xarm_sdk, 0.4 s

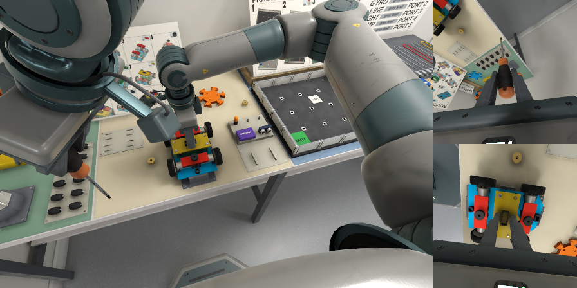R 522 -49 84, 3 -3 -100, 100 0 3, 26. L 342 145 341, 24 50 -83, -89 45 1, 32. Base. Camera 126 -21 587, 57 -16 -80, -27 -96 0
right.set_servo_cartesian([522.4, -49.2, 83.9, 178.5, 1.8, 90.0])
right.set_gripper_position(170)
left.set_servo_cartesian([341.5, 144.8, 341.5, 179.2, 33.6, -117.5])
left.set_gripper_position(213)
base.move(0.0, 0.0, 0.0)

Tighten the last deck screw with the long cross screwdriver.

right.set_servo_cartesian([522.5, -50.5, 106.9, 178.4, 1.9, 90.1])
left.set_servo_cartesian([341.6, 144.8, 341.8, 179.1, 33.6, -117.5])
left.set_gripper_position(2)
base.move(0.1, 0.0, 0.0)
